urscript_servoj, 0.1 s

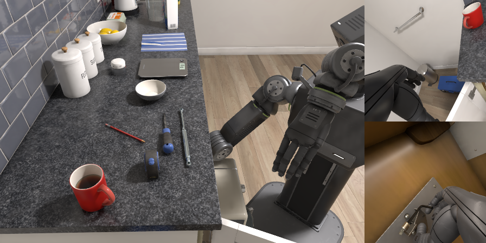R joints 35 20 12 47 91 -52 -4, 681 -308 315, 37 91 -19, 92 -38 -2, 11, tips 14 23 90, 14 56 92, 5 37 62, -8 34 56, -18 33 50. L joints 155 13 -117 90 119 -72 65, 468 -5 728, 0 0 -100, -100 0 0, 81, tips 13 10 103, 18 -89 104, 3 -90 105, -11 -90 102, -24 -88 86. Torso joints 530. Camera 893 98 1133, -55 -53 -64, -69 72 0
servoj([0.6116, 0.3449, 0.2087, 0.8134, 1.5833, -0.9078, -0.0747]) # right
rq_move(221) # right
set_thumb([0.014, 0.023, 0.090]) # right
set_index([0.014, 0.056, 0.092]) # right
set_middle([0.005, 0.037, 0.062]) # right
set_ring([-0.008, 0.034, 0.056]) # right
set_little([-0.018, 0.033, 0.050]) # right
servoj([2.7090, 0.2266, -2.0458, 1.5621, 2.0781, -1.2621, 1.1403]) # left
rq_move(0) # left
set_thumb([0.013, 0.010, 0.103]) # left
set_index([0.018, -0.089, 0.104]) # left
set_middle([0.003, -0.090, 0.105]) # left
set_ring([-0.011, -0.090, 0.102]) # left
set_little([-0.024, -0.088, 0.086]) # left
set_torso([0.530])

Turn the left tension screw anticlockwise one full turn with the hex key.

servoj([0.5928, 0.3471, 0.2088, 0.8583, 1.5762, -0.8976, -0.0472]) # right
rq_move(222) # right
set_index([0.015, 0.056, 0.091]) # right
set_ring([-0.008, 0.035, 0.056]) # right
set_little([-0.017, 0.033, 0.050]) # right
servoj([2.7122, 0.2278, -2.0448, 1.5659, 2.0785, -1.2622, 1.1428]) # left
